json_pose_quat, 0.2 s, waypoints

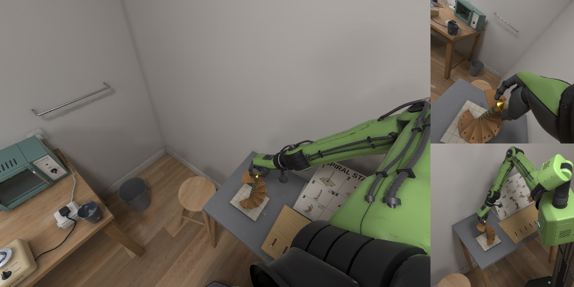R 397 -394 242, 1 0 -100, 95 31 1, 6, tips 0 32 124, 31 61 125, 7 45 69, -11 42 62. Base. Head -29 46. Camera 121 -39 859, 61 -33 -72, -48 -88 0
{"arm": {"position": [0.397, -0.394, 0.242], "rotation": [0.005, 0.588, 0.809, 0.003], "gripper": 0.006, "thumb": [0.000, 0.032, 0.124], "index": [0.031, 0.061, 0.125], "middle": [0.007, 0.045, 0.069], "ring": [-0.011, 0.042, 0.062]}, "base": [0.000, 0.000, 0.000], "head": [-0.499, 0.801]}

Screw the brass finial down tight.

{"arm": {"gripper": 0.000, "thumb": [0.007, 0.043, 0.123], "index": [0.025, 0.051, 0.123]}}
